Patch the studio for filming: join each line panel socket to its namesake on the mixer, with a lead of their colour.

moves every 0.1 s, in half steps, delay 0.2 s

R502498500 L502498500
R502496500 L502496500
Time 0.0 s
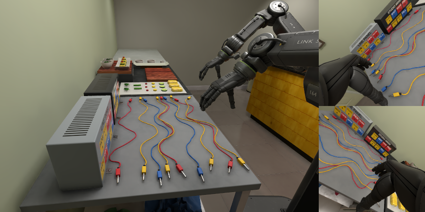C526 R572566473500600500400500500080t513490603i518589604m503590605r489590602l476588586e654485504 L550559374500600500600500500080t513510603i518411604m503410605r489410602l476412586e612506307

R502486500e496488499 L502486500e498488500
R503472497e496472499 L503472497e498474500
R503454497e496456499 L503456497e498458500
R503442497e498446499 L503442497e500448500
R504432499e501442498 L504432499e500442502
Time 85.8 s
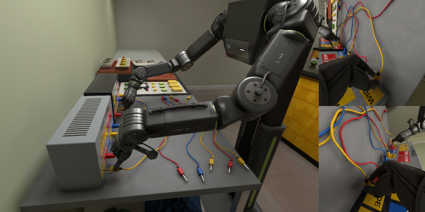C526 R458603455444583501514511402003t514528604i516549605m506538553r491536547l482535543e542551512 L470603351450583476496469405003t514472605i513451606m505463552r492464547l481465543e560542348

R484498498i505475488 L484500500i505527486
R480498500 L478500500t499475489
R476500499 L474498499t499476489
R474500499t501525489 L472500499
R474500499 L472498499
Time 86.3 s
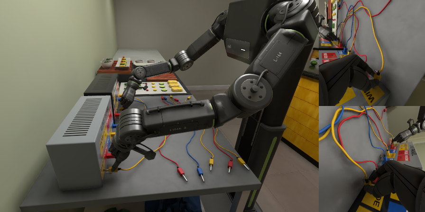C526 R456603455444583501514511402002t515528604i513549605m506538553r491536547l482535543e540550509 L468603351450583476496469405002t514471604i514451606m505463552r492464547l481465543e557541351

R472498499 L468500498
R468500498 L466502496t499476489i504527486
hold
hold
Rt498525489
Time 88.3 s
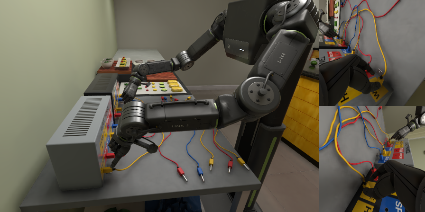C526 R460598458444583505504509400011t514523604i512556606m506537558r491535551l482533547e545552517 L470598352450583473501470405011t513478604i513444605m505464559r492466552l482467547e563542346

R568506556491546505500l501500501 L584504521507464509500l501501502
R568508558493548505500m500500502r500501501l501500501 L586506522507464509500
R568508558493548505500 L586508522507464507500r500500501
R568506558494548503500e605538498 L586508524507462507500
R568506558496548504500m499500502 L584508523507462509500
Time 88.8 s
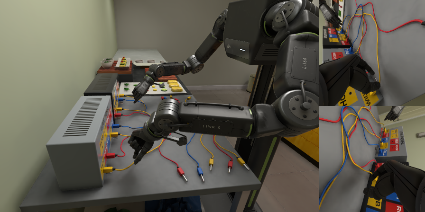C526 R474598470445582516473501404011t513522604i512556606m506536560r491533554l482533549e563559528 L487598355453581465525474407011t513477604i513444605m505464562r492466555l482467549e584547337

R566506560498548502500 L584508523507462509500
R568508560500550500500 L586508522507462509500
R568508560502550500500 L586508522507462509500
R568508560502550498500 L586508522507462509500
R568508560502550498500 L584506521507462509500
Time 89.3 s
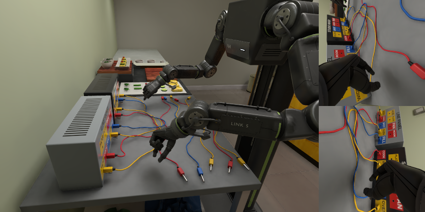C526 R487599482452582531442497418011t513522604i512556606m505536562r491534555l482533550e584566526 L504600359459580457551481416011t513477604i513444605m505464562r492466556l482467550e603550336

R568508560502550498500 L584506521505462507500
R568508558502550498500 L584506519505462507500
R568508558502548498500 L586508520505462507500e601526588
R568508558500548498500e566496467 L586508520505460509500e602522598
R568508560500548498500e557492480 L586508522505460509500e601514608
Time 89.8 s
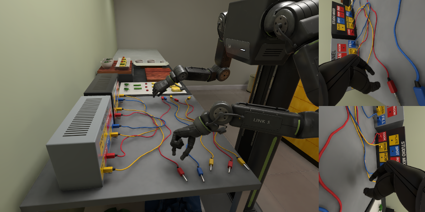C526 R502601495466582546418498443011t513522604i512556606m505536562r491534555l482533550e603569518 L522601363467581451572489432011t513477604i513444605m505464562r492466556l482467550e622555346

R568508560502550498500e547488495 L586506520505460509500e596504611
R566510560502550496500e542488499 L584506519505462507500
R562508557502548496500e535486508 L578508519503464506500
R558508553500544498500e532488506 L570506518503468506500
R547506544500536498500e526490499 L553504512504476504500
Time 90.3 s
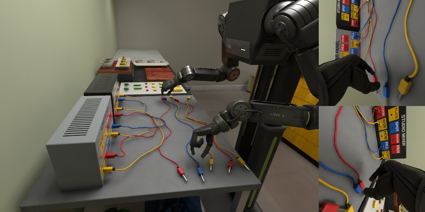C526 R516602508484582555403498475011t513522604i512556606m505536562r491534555l482533550e615567515 L540603367476581447589496455011t513477604i513444605m505464562r492466556l482467550e643558367

R535506530500526498500 L537504508502482504500e533484546
R518502516 L520502504e518490520
Le507496507
hold
hold
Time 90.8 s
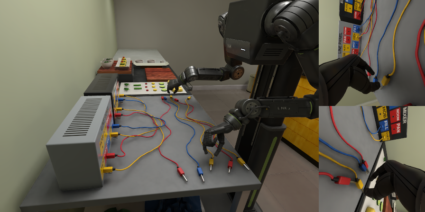C526 R526603516499582557400499498011t513522604i512556606m505536562r491534555l482533550e621565515 L551604370482582445595501470011t513477604i513444605m505464562r492466556l482467550e653554382

L500500500
hold
R498502498 L500502500
L498502498
R498502498
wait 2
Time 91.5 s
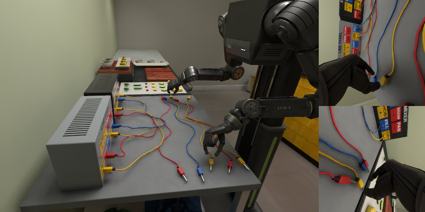C526 R526603516499582557400500499011t513522604i512556606m505536562r491534555l482533550e620565515 L551604370483582445596501471011t513477604i513444605m505464562r492466556l482467550e653554382

hold
R498510502 L502510498502502498500
R496522502 L505520494
R494532501 L507530495500504498500
R496534500 L504534496
R498530500 L502530498500502500500
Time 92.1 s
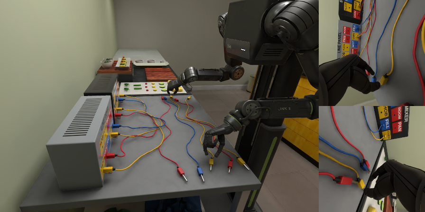C526 R525605516499582557400500499011t513522604i512556606m505536562r491534555l482533550e620565514 L551605369483582446595500470011t513477604i513444605m505464562r492466556l482467550e653554381

R500524500 L500524500e495502493
R500516500 L500516500
L500508500
hold
Rt500503500i501496500 Lt500497500i500502500
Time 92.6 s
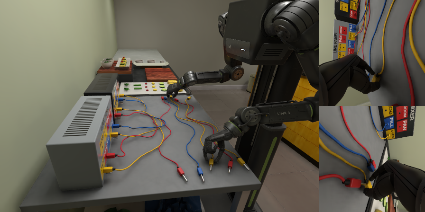C526 R525611516499582557400500499011t513522604i512556606m505536562r491534555l482533550e620566513 L552611369482582446595500469011t513477604i513444605m505464562r492466556l482467550e653554380

Rt500505500i501494500 Lt499495500i500505500
R500500502i501494500
Rt499504500i500494500 Lt499496500i500505500
Rt499504500i500494500 Lt500496500i500505500
Rt500505499i500493498m500500499 Lt500499500i500501500
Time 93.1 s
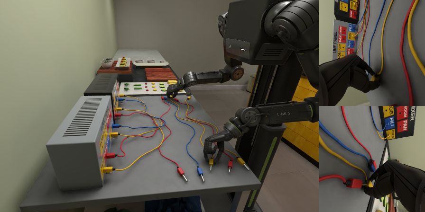C526 R525611516499582557400500499005t513526604i513552606m505536563r491534555l482533550e620566513 L552611369482582446595500469005t513474604i513447605m505464562r492466556l482467550e653554380

Rt502511496i502488495m500500497r500501498l500500498 L500502500t501494498i501507498r500500499
R500502500t502517493i503484492r500500497 Lt501487495i502513495m500500498r500500497l500500498
Ri503485493 Lt502484494i503516494m500500497
Rt502518494i503484494m501500497r500500498l501500498 L500500500i503515494
Rr500500498 Lt502484495i503516494m500500497r500500498l501500498
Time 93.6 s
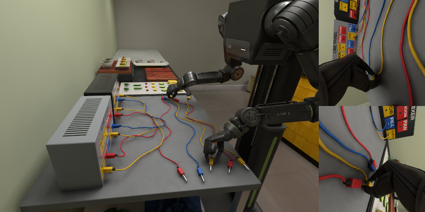C526 R525611516499582557400500499003t513527604i513549605m505537560r491534553l482533548e619566513 L552612369482582446595500469002t512472604i513450605m505464562r492466555l482467549e652554380

Rm500500497r500500498l501501498 Lm500500497r500500498
Lr500500498l501500498
Ri502483493m500500497r500500498l500500498
Lm500500497r500500498l500500498
R500498500 L500498500
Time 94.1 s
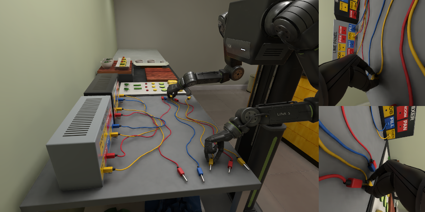C526 R525611516499582557400500499002t512528604i515549606m505537557r492534551l483534546e620566513 L552611369482582446595500469001t512471604i514450605m505464557r492466551l483467546e652554380

R500492500m500501498r500501498l500501499 L500494500
R500480498502494498500 L500486500500502500500t503485494m500499498r499499498l500499499
R498464498502486498500t504516494i500482492l500501499 L500476500498504500500
R495456493502476496500 L496464500498510498500
R485458486503468494500 L488456499496516496500
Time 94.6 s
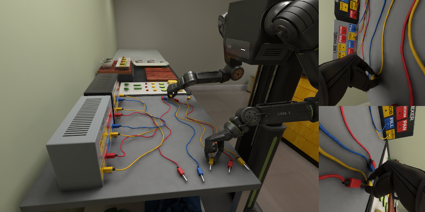C526 R525610516499582557400500498002t512529604i516549606m506537554r492534548l482534544e620565514 L552611369482582446595500469002t512471604i514450605m505463554r492466549l482467544e653554379

R470466477505462491500 L474454497495522493500r500499499l500499499
R456476465507458489500i503483493m500500499r500501499 L456456495493526491500
R442482457508456487500 L443460492491530489500
R439488453508454485500 L431462490491532489500
R437488453508454485500 L425466490491532487500
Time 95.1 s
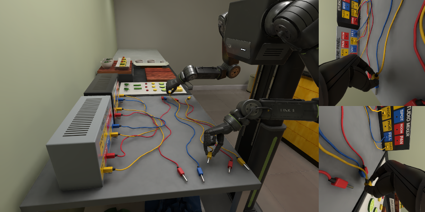C526 R521602513490580559403505477003t514528604i513549606m505538553r492535548l482535543e616564522 L549602369479581446591496458002t513471604i514450605m505463553r492465547l482465543e650553368

R437490453506454485500 L421466489491532487500
R437490453506456485500 L419466489489532487500
R437490453506456485500 L419464489489530487500
R437488451508456485500 L421464489491530487500
R437488453508454487500 L420464491491530487500
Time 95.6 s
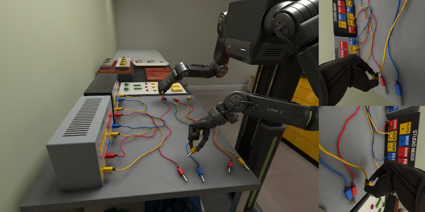C526 R507600503480579558417517448003t514528604i513549606m506538552r492535547l482535543e598565528 L533595367473580446578485439002t513471604i514450605m505463553r492465547l482465543e631554349

R435488452505454489500t501516494r499501500 L420466491491532489500
R437492453501454492500 L419468489493532491500
R435494450496454496500 L419472489495532493500
R435496450494454499500 L415478488496534496500
R433496450492454503500 L411484488498534498500e418488495
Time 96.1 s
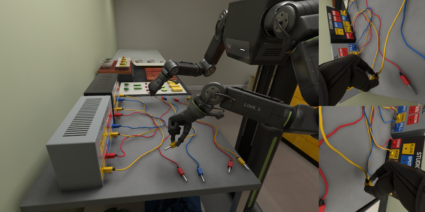C526 R493598493469578554440528425003t514528604i513549606m506538552r491536547l482535543e580564529 L516589364469578446561474425002t513471604i514450605m505463553r492465547l482465543e609552339

R433498450489454505500 L407490488500534500500
R431498450489454505500 L405494487502534502500
R431498450489454505500 L405496487504534504500
R431500452489454505500t500517494 L409500486504534504500
R434506456490454503500 L413502486504534502500
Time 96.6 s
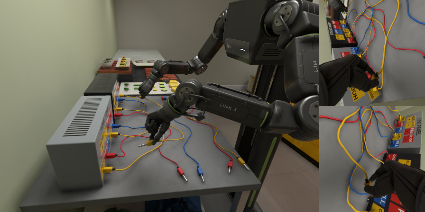C526 R479598482453580538467524409003t514528604i513549606m506538552r491536547l482535543e566560528 L496586362458578454541471414002t513471604i514450605m505463553r492465547l482465543e591549337

R440516465492454501500 L425504490500532500500
R446526476496456500500 L438504493500530500500
R457530485498462500500 L456506495498524500500
R471526493500472500500 L472506497498518500500
R484518498500482500500 L486504498
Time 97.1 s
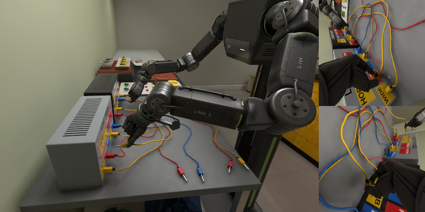C526 R464600472443581516498519402003t513528604i513549606m506538552r491536547l482535543e552554524 L478587360448579466520473406002t513471604i514450605m505463553r492465547l482465543e576546340

L494500499498506500500
R500502500
hold
hold
hold
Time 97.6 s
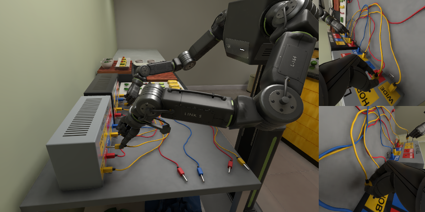C526 R460604471442581509512519402003t513528604i513549606m506538552r491536547l482535543e547552521 L474588359446579470511472405002t513471604i514450606m505463553r492465547l482465543e571545342

hold
L504498500
R504498502 L506496501
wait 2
R504500500 L502498502
hold
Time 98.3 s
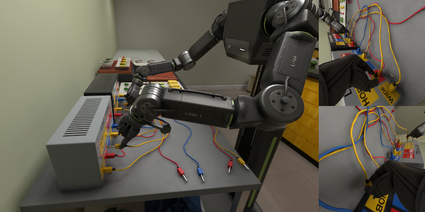C526 R460604471442581509512519402003t513528604i513549606m506538552r491536547l482535543e547552521 L474588359446579470511471405002t513471604i514450606m505463553r492465547l482465543e571545342

Lt503485495i502517493r500499499
R502498500500498500500
R498494500500496500500 L498498500500500504500
R494492501500492498500 L494496499499500508500
R490494501 L490496499
R488496501 L490498499
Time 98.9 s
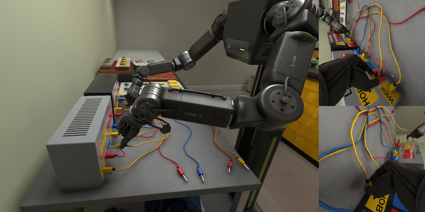C526 R460604471442581508512519403003t513528604i513549606m506538552r491536547l482535543e547552521 L474588359446578470511472405002t515471604i513450605m505463553r492464547l482465543e571545342

R488498499 L488498499
R490498499 L490498499
R490498499 L490498501t500485495
R492496499 L492498501
R494498499
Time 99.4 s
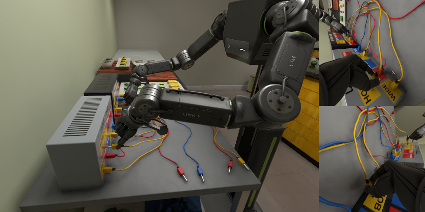C526 R458604471442581507515519403003t513528604i513549606m506538552r491536547l482535543e544550519 L471587359444577470512472405002t515471604i513450605m505463553r492464547l482465543e570545343

R504500500 L502498500t497485495
R506500501
Lt495486495
hold
hold
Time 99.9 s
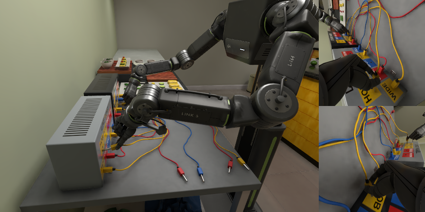C526 R457604471442581507515519403003t513528604i513549606m506538552r491536547l482535543e543550518 L471587359444577470512472405002t517471604i513450605m505463553r492464547l482465543e569545343

hold
L510500503
L516500504
Rt500516495
L512498501
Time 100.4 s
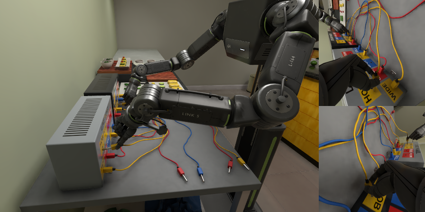C526 R457604471442581507515519403003t513528604i513549606m506538552r491536547l482535543e544550518 L471587359443577470512472405002t516471604i513450605m505463553r492464547l482465543e570545343

hold
hold
L502498500
hold
L502500502
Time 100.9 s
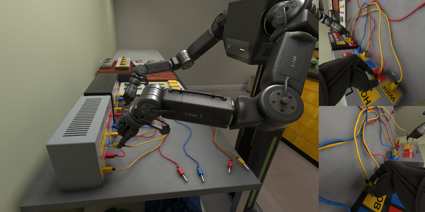C526 R457604471442581507515519403003t513528605i513549606m506538552r491536547l482535543e544550519 L473587359443577470512472405002t511471604i513450605m505463553r492464547l482465543e572545342

L502502504500496500500
R500498500 L500502504500494498500
L496502502
R498498500 L494500501
R498498500 L492498499
L492498501t502485495
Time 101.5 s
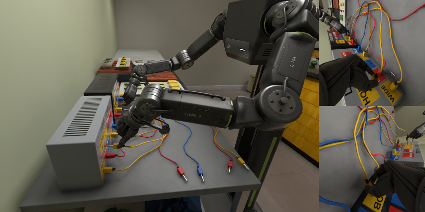C526 R457604471442581507515519403003t513528605i513549606m506538552r491536547l482535543e543550518 L472588359445577468514472405002t511471604i513450605m505463553r492464547l482465543e571545343

R500498500 L492498501
L494498501
hold
L500498500
hold
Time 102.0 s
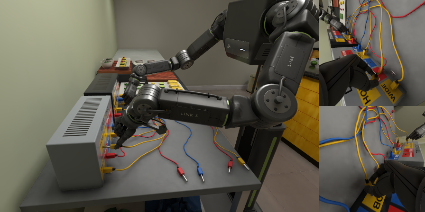C526 R456604471442581507515519403003t513528605i513549606m506538552r491536547l482535543e543550518 L470588359445577468515472405002t512471604i513450605m505463553r492464547l482465543e569545344

hold
R498498502t501524490i505476489 L498498500t503478491i505523489
R492498501t501526488i505474487 L492496497t503476489i505525487
R486498500t501527488 L486496496t503475489i505526487
R482498500i505473486 L484496496
R478498500t501526489 L480496498
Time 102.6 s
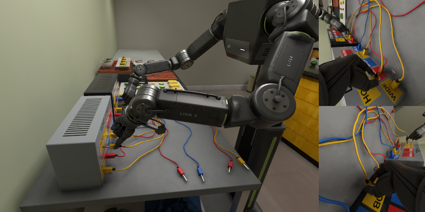C526 R456604471442581507515519403002t513528604i513549606m506538552r491536547l482535543e543550517 L470588359445577468515472405002t512471604i513450605m505463553r492464547l482465543e568545344

R476500497 L476498497
R474500497 L472498497
R472498497 L472498497
R470500497 L468498496
R468502496 L466500496
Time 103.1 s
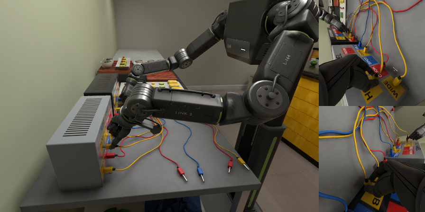C526 R453604471443582507516519403002t515529604i514549606m506538552r491536547l482535543e539548514 L467587358445578469514472405002t513471604i514451605m505463553r492464547l482465543e564544346

L472500495
hold
Rt500526488 Lt501474488
hold
hold
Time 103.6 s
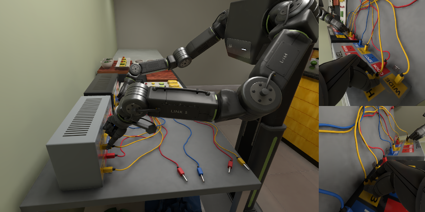C526 R450603470443582506516519403002t516529604i515549606m506538552r491536547l482535543e537546511 L464587358445578469514472405002t515471604i514451605m505463553r492464547l482465543e561542348

R494502501t499514495i501486494 L494502497t500486495i501513495
R504502502t499500500i500499500 L504502498t499500500i500501500
R506502503t500499500i500501500 L506500501t500501500i500499500
R506500501t500498500i501501500 L506498501t500502500i500499500
R508494501t500498500i500502500 L508490501t500502500i500498500
R514484502t500498500i500502500 L516480502t500502500i500498500
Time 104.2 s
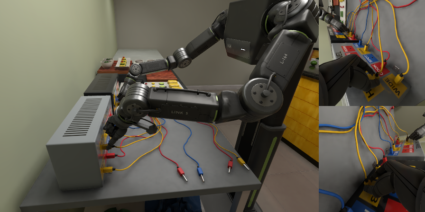C526 R450604470442582506516519403004t516527605i514550606m506538552r491536547l482535543e538547512 L464587358445577469514472405004t515473605i514449606m505463553r492464547l482465543e562543347

R523474507498502500500t499495500i499506500m500499504r500498502l500500501 L528470503502496502500t499504500i499496500m500501504r500501503l500501503
R533468510498506500500t498497500i499504499m500499505r501498503l501498503 L540466504504490502500i499496500m500501506
R544470519498514502500t498498500r500499505l500498504 L550470502508480505500t498502500i498496499m500501506r500502506l500501505
R554476524498524502500t498500500m500500505r500500504l500499503 L558482502511472507500i499499500m500500505r500500504l500501503
R561486533496532504500i499500500m500500505r500500502 L564492501513464510500m500500504r500500503l500500502
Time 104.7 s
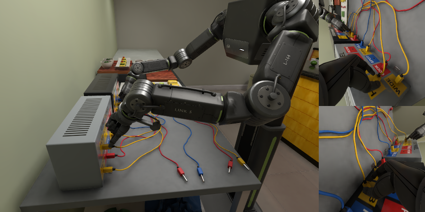C526 R453601471443582507514518403011t515522605i514555606m506537555r491534549l482534544e541548517 L467584358445577468517472405010t514477605i513444606m506464556r492465549l482466545e567543344

R564494537494538503500i499500500m500500502r500500502l501500501 L568498502515460510500m500500502r500500502l500500501
R566500540494540503500m500500502l501500501 L572502502515458510500m500500502l500500501
R568504540494542503500m500500502r500500502l501500501 L572504504513456510500i500501500r500500502
R568506540496542504500r500500502l500500501 L572506502511456509500r500500501l501500501
R568506540496542504500l500500502 L572506502511454509500r500500501
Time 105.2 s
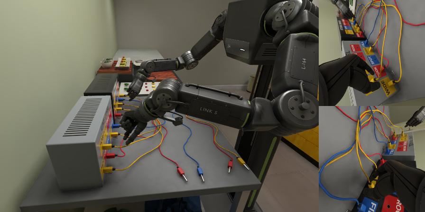C526 R465598477444581517492515401011t513522605i513556605m506536560r492534553l482533548e554553529 L480582358449577462541482410011t513477605i513443606m506464561r492465554l481466548e582547338

R566506542495542506500 L574510502509454509500r500501501
R566508542495544506500 L574514502509454509500l500500501
R566508542496544504500 L574520502507452507500e577548553
R568508540496544504500 L574526500506452505500l500501501
R568508542496544504500 L576532500504450504500
